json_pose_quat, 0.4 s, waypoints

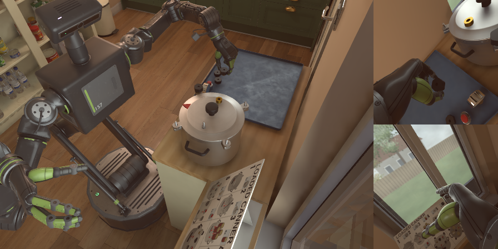R 475 -340 413, 69 68 -25, 72 -66 20, 96, tips 15 -12 123, 21 106 124, 4 106 125, -13 107 122, -28 104 102. L 376 412 169, 0 1 -100, -99 11 0, 19, tips 15 -23 124, 15 -69 125, 7 -45 63, -10 -43 56, -22 -42 51. Base. Camera 815 -396 898, -41 50 -77, 80 60 -4
{"right": {"position": [0.475, -0.340, 0.413], "rotation": [0.171, -0.695, -0.374, -0.590], "gripper": 0.096, "thumb": [0.015, -0.012, 0.123], "index": [0.021, 0.106, 0.124], "middle": [0.004, 0.106, 0.125], "ring": [-0.013, 0.107, 0.122], "little": [-0.028, 0.104, 0.102]}, "left": {"position": [0.376, 0.412, 0.169], "rotation": [0.000, -0.668, 0.744, 0.003], "gripper": 0.019, "thumb": [0.015, -0.023, 0.124], "index": [0.015, -0.069, 0.125], "middle": [0.007, -0.045, 0.063], "ring": [-0.010, -0.043, 0.056], "little": [-0.022, -0.042, 0.051]}, "base": [0.000, 0.000, 0.000]}

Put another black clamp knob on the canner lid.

{"right": {"position": [0.476, -0.340, 0.412], "rotation": [0.172, -0.696, -0.373, -0.589]}, "left": {"position": [0.414, 0.354, 0.191], "rotation": [-0.003, -0.773, 0.635, 0.002], "gripper": 0.004, "thumb": [0.016, -0.040, 0.120], "index": [0.017, -0.052, 0.120], "middle": [0.007, -0.044, 0.063], "ring": [-0.010, -0.042, 0.056], "little": [-0.021, -0.041, 0.052]}}
